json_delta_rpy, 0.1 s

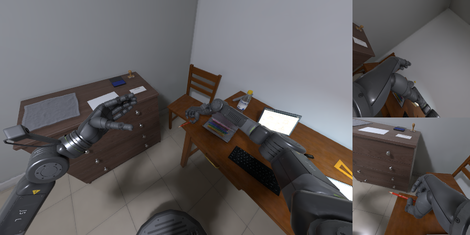R 635 -247 25, -13 45 -88, 96 28 0, 8, tips 18 30 106, 18 64 107, 6 44 75, -10 40 66, -22 39 59. L 440 37 350, -8 -99 15, -99 7 -9, 96, tips 15 12 123, 21 -106 124, 4 -106 125, -13 -107 122, -28 -104 102. Camera 169 -22 591, 65 -20 -73, -24 -97 5

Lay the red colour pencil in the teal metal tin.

{"right": {"position": {"x": -0.3, "y": 0.3, "z": -1.1}}}
